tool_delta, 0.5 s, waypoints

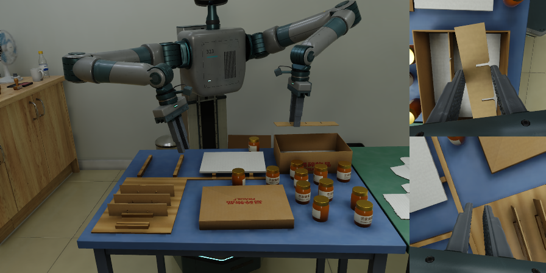R -98 453 1128, 22 98 -2, -54 10 -84, 18. L 333 444 1324, -7 100 1, -8 -2 100, 43. Base. Camera 603, -2 35 94, 100 5 0

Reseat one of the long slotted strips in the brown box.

R596352492525525565500 L544455486484532433496 B500500500
